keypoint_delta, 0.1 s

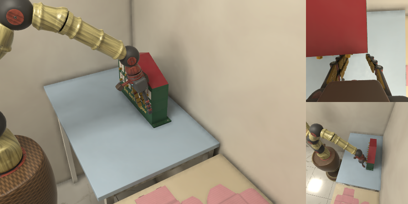R -25 764 1026, 22 97 13, 51 0 -86, 63. Base. Camera 881, 1 59 81, 100 -1 0

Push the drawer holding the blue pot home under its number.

R491491500501500500501500500 B500500500
